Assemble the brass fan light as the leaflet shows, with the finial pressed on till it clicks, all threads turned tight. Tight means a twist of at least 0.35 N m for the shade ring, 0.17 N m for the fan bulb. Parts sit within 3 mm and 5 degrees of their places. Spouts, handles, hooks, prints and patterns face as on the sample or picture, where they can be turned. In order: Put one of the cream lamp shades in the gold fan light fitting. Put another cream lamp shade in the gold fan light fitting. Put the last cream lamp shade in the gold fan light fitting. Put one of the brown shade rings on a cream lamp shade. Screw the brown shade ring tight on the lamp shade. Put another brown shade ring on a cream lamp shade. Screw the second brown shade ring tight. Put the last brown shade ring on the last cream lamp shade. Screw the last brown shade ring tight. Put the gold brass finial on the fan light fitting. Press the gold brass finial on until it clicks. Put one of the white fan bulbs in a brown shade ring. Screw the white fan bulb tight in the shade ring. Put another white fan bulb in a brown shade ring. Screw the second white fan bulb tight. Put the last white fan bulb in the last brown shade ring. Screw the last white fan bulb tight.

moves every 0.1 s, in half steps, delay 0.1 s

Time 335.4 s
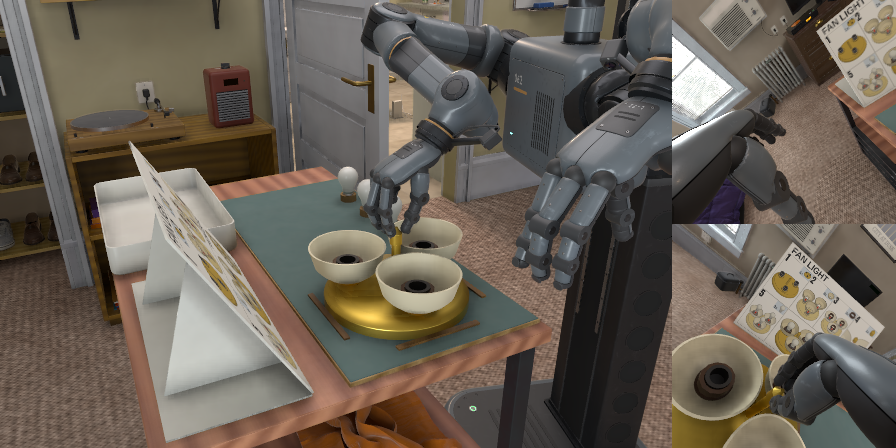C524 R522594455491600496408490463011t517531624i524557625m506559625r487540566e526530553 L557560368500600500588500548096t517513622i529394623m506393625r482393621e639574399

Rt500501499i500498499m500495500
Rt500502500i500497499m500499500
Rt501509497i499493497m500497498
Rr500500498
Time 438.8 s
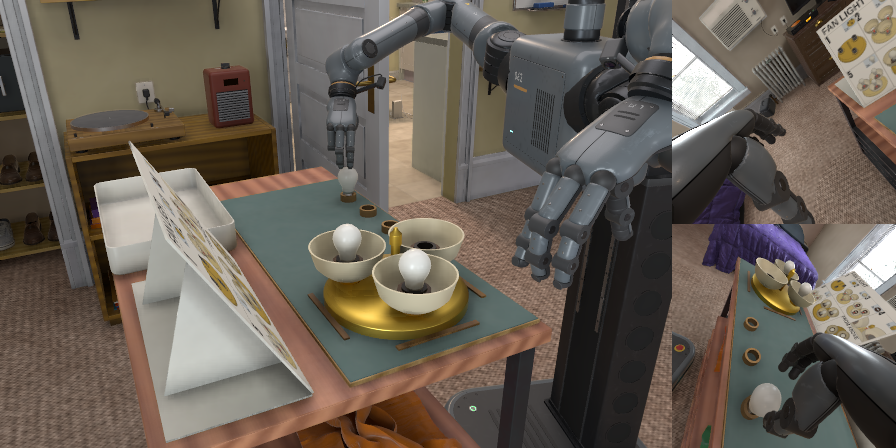C524 R504601566499600500488500401056t517510623i527583625m506583625r487540567e573528639 L557560368500600500588500548096t517513622i529394623m506393625r482393621e639574399

hold
R500506500
R500514500
R500524502
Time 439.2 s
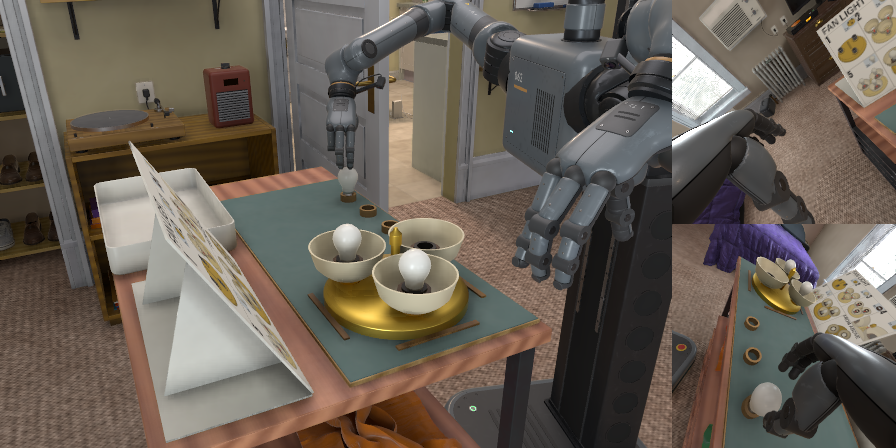C524 R504602566500600500488500401056t517510623i527583625m506583625r487540567e573528639 L557560368500600500588500548096t517513622i529394623m506393625r482393621e639574399

R500530502
R500530500
R500528500
R500522500
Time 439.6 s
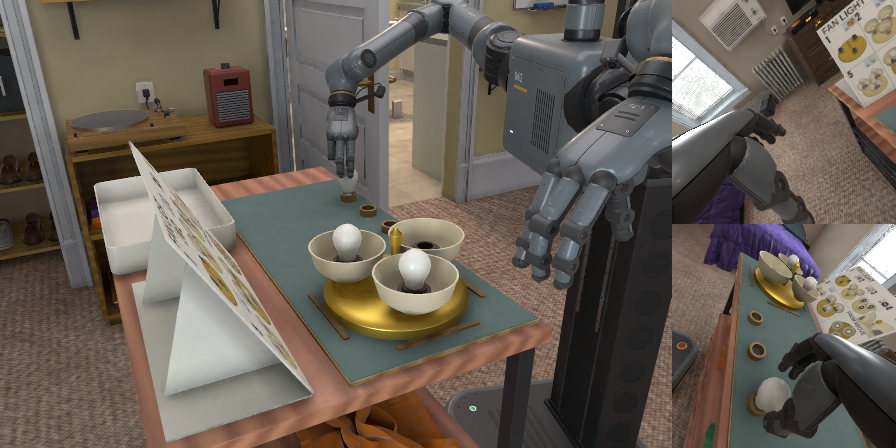C524 R504608566500600500488500401056t517510623i527583625m506583625r487540567e571529639 L557560368500600500588500548096t517513622i529394623m506393625r482393621e639574399

R500518500
R500510500
hold
hold
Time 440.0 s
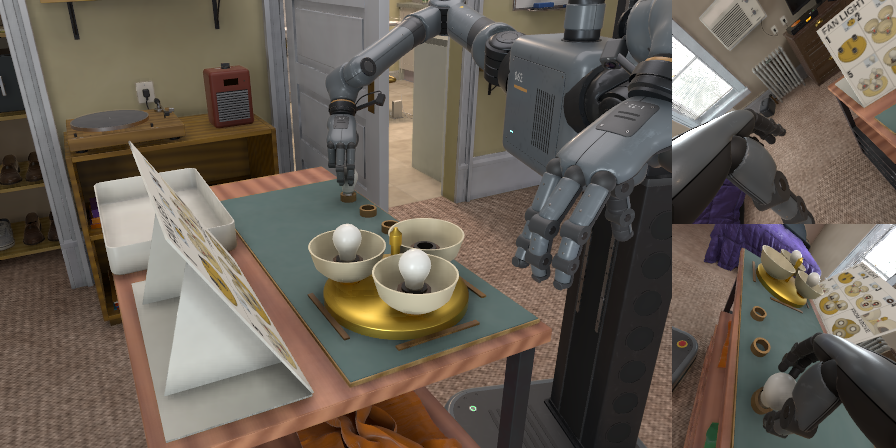C524 R504611566500600500488500401056t517510623i527583625m506583625r487540567e570530639 L557560368500600500588500548096t517513622i529394623m506393625r482393621e639574399

Rt500502500i500498500m500498500
R500500500t500508500i499493500m500493500
Rt500513500i499488500m500488500
Rt500512500i499488500m500488500
Rt501500500i500499500m500500499
